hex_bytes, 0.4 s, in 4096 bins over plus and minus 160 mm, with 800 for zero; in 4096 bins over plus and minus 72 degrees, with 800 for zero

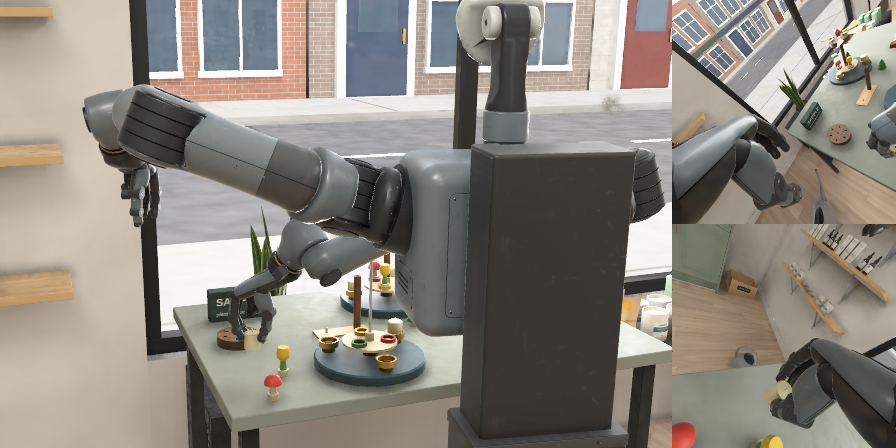R -155 585 1505, -1 100 0, -90 -1 43, 23, tips 17 27 123, 25 65 125, 6 66 124, -13 42 57. L -350 358 1518, 0 100 1, -10 1 -100, 48, tips 17 -15 124, 26 -79 125, 6 -79 125, -13 -40 67. Base. Camera 670, 0 24 97, 100 -1 0

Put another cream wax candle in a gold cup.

4705CB61C7FF803B0AEBA8008008008008008008008008008008008008017FA802800800800801800800800800800800800800800800800800800800800
